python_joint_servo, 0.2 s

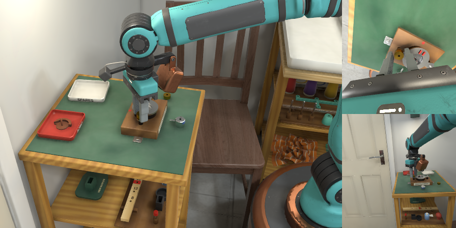R joints -6 3 102 0 75 156, 681 61 905, 0 0 -100, 50 -87 0, 29. Camera 592 865 1523, 1 -79 -61, -100 -4 3
arm.servo_j([-0.098, 0.059, 1.776, -0.001, 1.306, 2.716])
arm.gripper.move(0.029)

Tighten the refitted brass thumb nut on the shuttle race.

arm.servo_j([-0.098, 0.059, 1.774, -0.001, 1.309, 2.730])
arm.gripper.move(0.040)
